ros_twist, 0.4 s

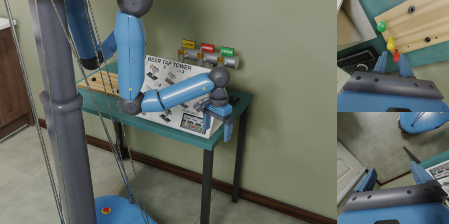R 290 -400 187, 1 -1 -100, 0 100 -1, 94. L 470 323 192, 16 -4 -99, 19 98 0, 33. Base. Camera -616 -1202 969, 55 66 -50, 76 -64 -1

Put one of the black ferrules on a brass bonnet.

right_twist: {linear: {x: 0.000, y: 0.000, z: 0.000}, angular: {x: 0.00, y: 0.00, z: 0.00}}
right_gripper: {position: 0.094}
left_twist: {linear: {x: -0.153, y: 0.102, z: -0.163}, angular: {x: 0.01, y: 0.25, z: 0.85}}
left_gripper: {position: 0.033}
cmd_vel: {linear: {x: 0.000, y: 0.000}, angular: {z: 0.000}}
